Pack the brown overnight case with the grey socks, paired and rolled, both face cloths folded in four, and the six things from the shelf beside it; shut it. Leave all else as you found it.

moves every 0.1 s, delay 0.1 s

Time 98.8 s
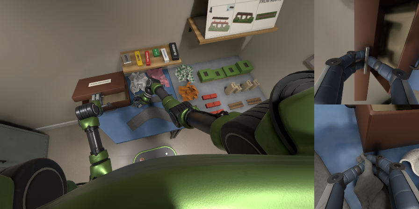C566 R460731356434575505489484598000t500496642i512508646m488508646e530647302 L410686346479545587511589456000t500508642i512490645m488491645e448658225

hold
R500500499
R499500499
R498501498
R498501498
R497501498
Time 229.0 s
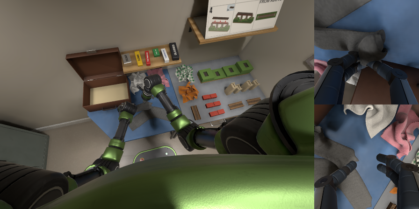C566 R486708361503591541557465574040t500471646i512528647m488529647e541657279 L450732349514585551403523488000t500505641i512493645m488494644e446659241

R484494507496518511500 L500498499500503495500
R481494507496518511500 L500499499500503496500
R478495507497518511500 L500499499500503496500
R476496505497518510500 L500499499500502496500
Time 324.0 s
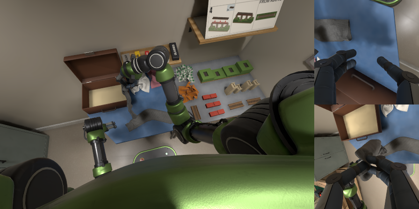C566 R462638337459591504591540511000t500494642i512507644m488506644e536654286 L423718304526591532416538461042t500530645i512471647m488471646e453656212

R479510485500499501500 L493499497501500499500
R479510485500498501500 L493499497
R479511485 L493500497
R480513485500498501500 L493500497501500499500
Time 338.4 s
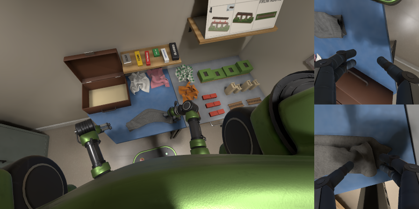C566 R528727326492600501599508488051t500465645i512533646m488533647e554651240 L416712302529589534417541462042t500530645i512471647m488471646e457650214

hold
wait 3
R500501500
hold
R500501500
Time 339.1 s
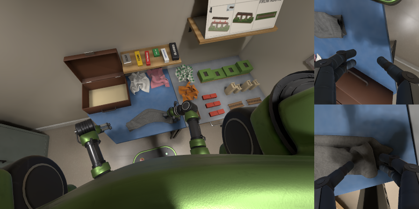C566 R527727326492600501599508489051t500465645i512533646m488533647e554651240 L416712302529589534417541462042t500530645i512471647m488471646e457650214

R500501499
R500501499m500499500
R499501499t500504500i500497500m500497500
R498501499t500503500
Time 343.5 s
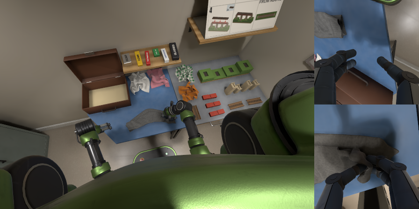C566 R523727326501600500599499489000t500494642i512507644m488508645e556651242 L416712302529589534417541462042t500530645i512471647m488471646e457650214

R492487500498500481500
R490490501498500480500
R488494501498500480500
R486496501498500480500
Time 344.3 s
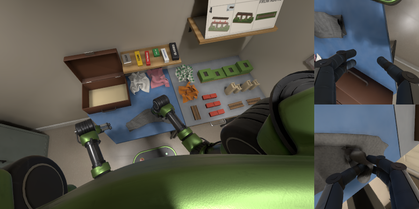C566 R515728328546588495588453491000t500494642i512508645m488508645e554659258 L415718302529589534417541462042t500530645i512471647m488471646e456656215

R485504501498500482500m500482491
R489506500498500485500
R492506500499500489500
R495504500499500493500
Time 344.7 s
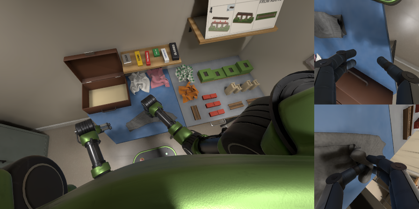C566 R510729329564577493577436492000t500494642i512508645m488508645e546658268 L416718302529589534417541462042t500530645i512471647m488471646e456656214

R498501499500500497500
hold
R501500499
hold
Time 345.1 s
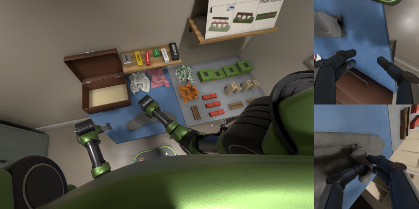C566 R509730329567574493574433492000t500494642i512508645m488508645e543658270 L416718302529589534417541462042t500530645i512471647m488471646e456656214

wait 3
Rt500517491i500485493m500484493
R500499499t500508497i500492497m500491497
Rt500495502i500503500m500502500
Rt500491503i500506501m500506501
R499499500t500487503i500510501m500510501
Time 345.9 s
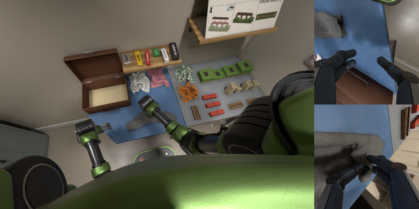C566 R509730329567574493574433492000t500492643i512509645m488509646e543658270 L416718302529589534417541462042t500530645i512471647m488471646e456656214

R498498500t500489503i500509502
R498498500500500501500t500492501i500507501m500507501
R498497500t500497500
R495494500500500504500t500496500i500504500m500504500
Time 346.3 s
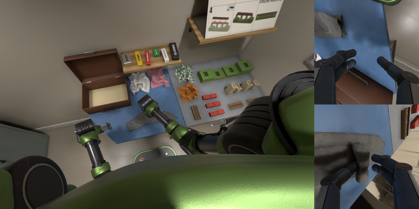C566 R508730329566575493574433492021t500480646i512519647m488518647e543658271 L416718302529589534417541462042t500530645i512471647m488471646e456656214

R489488500501500508500
R488484500501501513500t500496500i500504500m500504500
R491482500502501516500
R500484500502501518500t500497500i500503500m500503500
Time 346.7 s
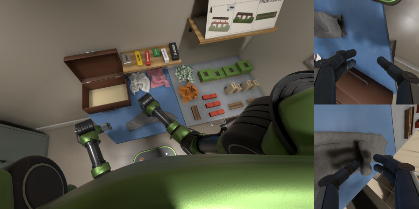C566 R505726329558581493580441491029t500476646i512522647m488522647e544658269 L416718302529589534417541462042t500530645i512471647m488471646e456656214

R508486499503501519500
R515488498503502520500t500498500i500502500m500502500
R519490497503502520500
R522493497502502520500m500502500
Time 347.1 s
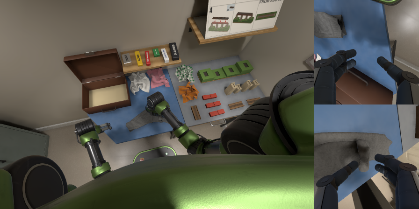C566 R507722329538592495592461489034t500474646i512525647m488524647e552659262 L416718302529589534417541462042t500530645i512471647m488471646e456656214

R523495497503502518500t500499500i500501500
R523498497503503516500
R523499497503503513500
R524502497502503512500
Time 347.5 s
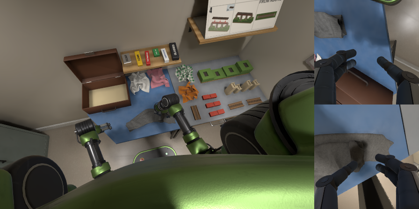C566 R514720328518598497597482485036t500473646i512526647m488526647e557658251 L415718302529589534417541462042t500530645i512471647m488471646e456656215

R526503497502503511500
R527505497502503510500
R528507496502503509500
R525507497502503508500
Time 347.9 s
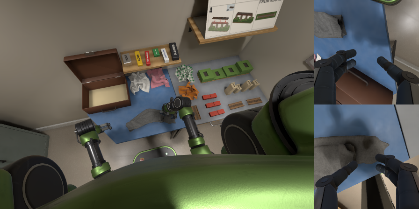C566 R523716327504600499598496481036t500473646i512526647m488526647e558651241 L416712302529589534417541462042t500530645i512471647m488471646e457650214

R521507497502502507500
R514504498501501505500
R508503498
hold
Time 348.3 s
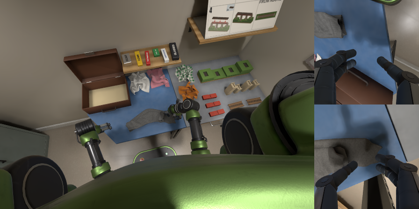C566 R530718326496600501598504479036t500473646i512526647m488526647e554650237 L416712302529589534417541462042t500530645i512471647m488471646e457650214

hold
hold
R495499500
R490500501500499501500m500499500
R484500502500498502500
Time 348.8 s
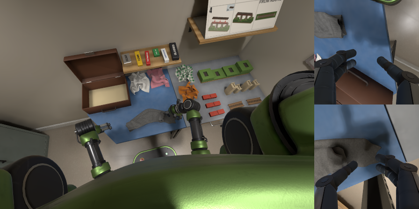C566 R530718326496600501598504479036t500473646i512526647m488526647e554650237 L416712302529589534417541462042t500530645i512471647m488471646e457650214

R480501503501496503500t500501500i500499500
R477503503501496503500
R477504503501495503500
R480505502501496503500
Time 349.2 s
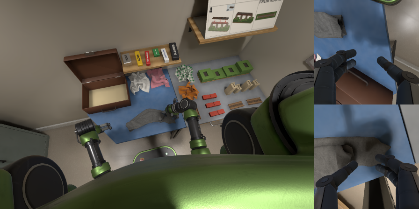C566 R524719327494600501598506482035t500473646i512525647m488525647e556651239 L416712302529589534417541462042t500530645i512471647m488471646e457650214

R483507502501497503500
R486512501500498502500
R489516501
R492517501
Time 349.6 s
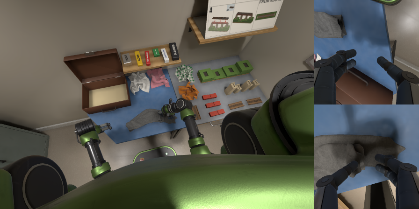C566 R516727329491600501599509487034t500474646i512525647m488525647e556657243 L415718302529589534417541462042t500530645i512471647m488471646e456656215

R495515500
hold
R499504499
hold
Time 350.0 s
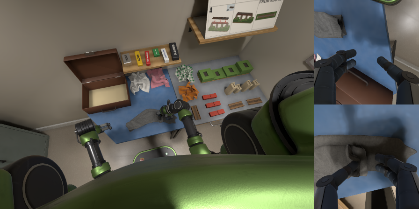C566 R514732329490600501599510487034t500474646i512525647m488525647e556657245 L415718302529589534417541462042t500530645i512471647m488471646e456656215

hold
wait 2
R501500500t500502499i500498499m500498499
Rt500508498i500494499m500494499
R501501499t500503499i500498499m500498499
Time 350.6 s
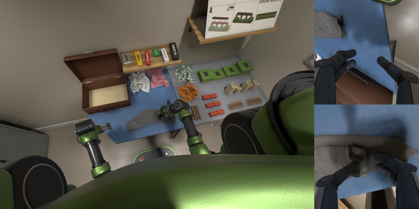C566 R515727328490600501599510487033t500475645i512524646m488524646e557652244 L416712302529589534417541462042t500530645i512471647m488471646e457650214

R501501499t500510497i500493498m500493498
Rt500501501i500498501m500498501
Rt500502500i500498500m500498500
R502500499t500509497i500492498m500492498
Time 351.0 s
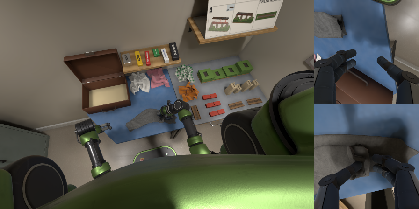C566 R515727328490600501599510487021t500481644i512519646m488519646e557652244 L417712302529589534417541462042t500530645i512471647m488471646e457650214

Rt500502501i500496500m500496500
Rt500501502i500498501
Rt500499503i500499502m500499502
R501500500501500501500t500502501i500497501m500497501
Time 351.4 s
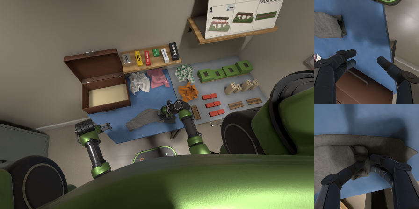C566 R515727328490600501599510487015t500484645i512516646m488516646e556652244 L417712302529589534417541462042t500530645i512471647m488471646e457650214

R501501499t500503499i500498500m500498500
R501501499t500512495i500491497m500491497
R501501499t500504500i500495500m500495500
hold
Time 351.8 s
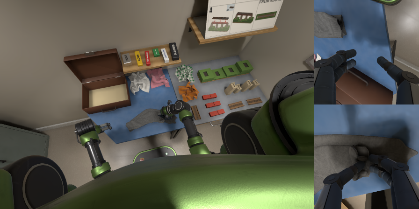C566 R516728328489599502599511487003t500490643i512511645m488511645e556652244 L417712302529589534417541462042t500530645i512471647m488471646e457650214

Rt500499502i500498501m500498501
R501500499t500502501i500496500m500496500
Rt500503501i500495500m500495500
Rt500503500
Rt500505500i500495500m500496500
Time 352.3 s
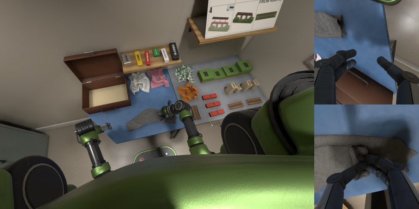C566 R516728328489599502599511487000t500491645i512507647m488506646e556652243 L416712302529589534417541462042t500530645i512471647m488471646e457650214

Rt500506500i500494500m500495500
hold
Rt500508496i500492496m500494497
Rt500520489i500483491m500485492
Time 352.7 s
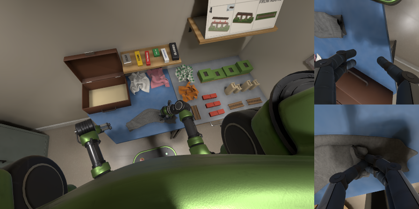C566 R516727328489599502599511487000t500493647i512505649m488503647e556652243 L417712302529589534417541462042t500530645i512471647m488471646e457650214

Rt500529482i500475486m500478488
Rt500529481i500474485m500478487
Rt500526483i500478487m500479488
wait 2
R501495500
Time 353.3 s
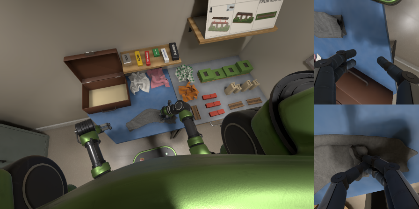C566 R516728328489599502599511487000t500499644i512501646m488500646e556652243 L416712302529589534417541462042t500530645i512471647m488471646e457650214

R502491500t500524484i500479488
R503486499500499499500t500516490i500486492m500487493
R504484499t500505497i500497497m500498498
R506487498499500499500t500488501i500512500m500513501
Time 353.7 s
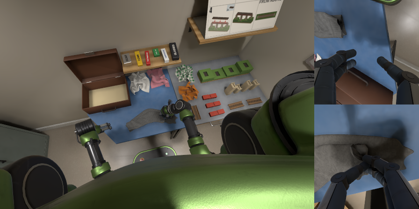C566 R515730329490599502599510488000t500498644i512501646m488500646e556657244 L415718302529589534417541462042t500530645i512471647m488471646e456656215

R508492498499501498500t500494501i500506500m500506500
R510497497499502497500t500487502i500512501m500513501
R512499497500502496500t500495501i500505501m500505501
R514499497500503496500t500489500i500511500m500511500
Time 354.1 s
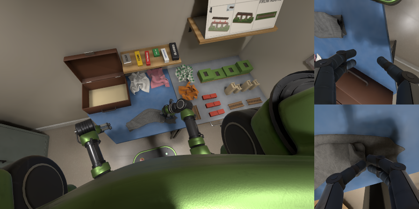C566 R519722328492600501599508486005t500488646i512510646m488510646e556651242 L417712302529589534417541462042t500530645i512471647m488471646e457650214

R515499496500503496500t500497500i500503500m500503500
R515500496499503496500t500491500i500509500m500509500
R514500496499502496500t500497500i500504500m500504500
R513500497499502497500t500493500i500508500m500508500
